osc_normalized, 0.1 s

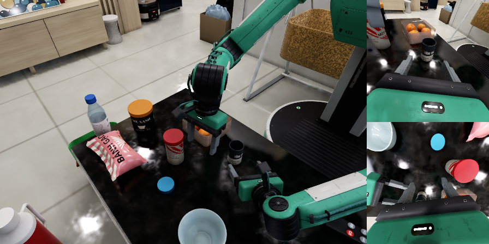R 660 -181 151, 13 2 -99, 15 -99 0, 72. L 581 -71 74, -49 -79 -37, -84 54 -4, 80. Camera 974 143 654, -45 -58 -68, -76 64 -4

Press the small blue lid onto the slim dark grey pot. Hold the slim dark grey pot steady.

[0.124, -0.039, -0.032, -0.001, -0.003, -0.033, -0.30, -0.027, -0.050, -0.033, -0.018, 0.037, 0.019, -0.45]
